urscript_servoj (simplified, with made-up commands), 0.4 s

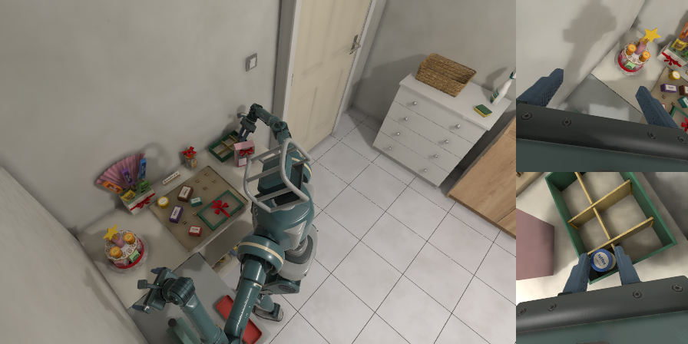R joints 67 65 -86 27 -42 84 -94, 457 -589 54, 28 54 -79, 75 -64 -17, 37. L joints -14 80 72 116 -92 101 18, 354 481 435, 74 3 -67, 5 -100 0, 110. Torso joints 384. Base. Camera -77 654 1494, 19 -57 -80, -94 -34 2
right: servoj([1.1638, 1.1273, -1.5073, 0.4652, -0.7297, 1.4680, -1.6354])
right: rq_move(168)
left: servoj([-0.2459, 1.3967, 1.2529, 2.0167, -1.6067, 1.7676, 0.3142])
left: rq_move(0)
set_torso([0.384])
set_base([0.000, 0.000, 0.0000])

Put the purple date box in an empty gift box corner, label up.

right: servoj([1.2731, 1.1849, -1.5107, 0.6155, -0.8032, 1.4620, -1.5029])
right: rq_move(122)
set_base([0.000, 0.000, -0.0001])
